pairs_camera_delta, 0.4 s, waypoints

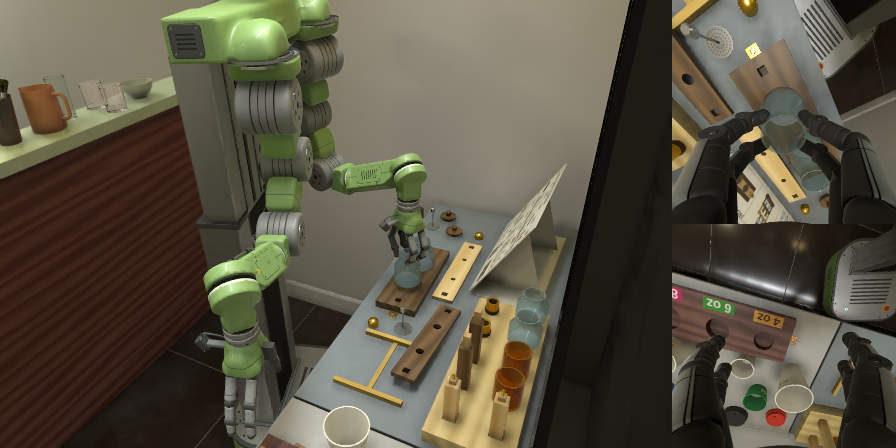R -149 316 916, 6 86 51, 19 -51 84, 126, tips 18 -74 147, 18 74 147, -18 74 147, -18 -74 147. L 198 85 1371, 6 86 51, -52 -41 75, 29, tips 19 22 146, 18 -23 146, -18 -24 146, -18 24 146. Base. Camera 878, -6 -86 -51

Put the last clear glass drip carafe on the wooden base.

R: position x=+0 y=+0 z=+0 rotation rx=-0.1 ry=+0.0 rz=+0.0 | L: position x=+1 y=+0 z=+1 rotation rx=-0.2 ry=+0.0 rz=+0.0 grip=-14 thumb thumb_x=-1 thumb_y=-15 thumb_z=-6 index index_x=+2 index_y=+23 index_z=-9 middle middle_x=+2 middle_y=+24 middle_z=-9 ring ring_x=+2 ring_y=-23 ring_z=-9 | base forward=+0 left=+0 turn_left=+0.0
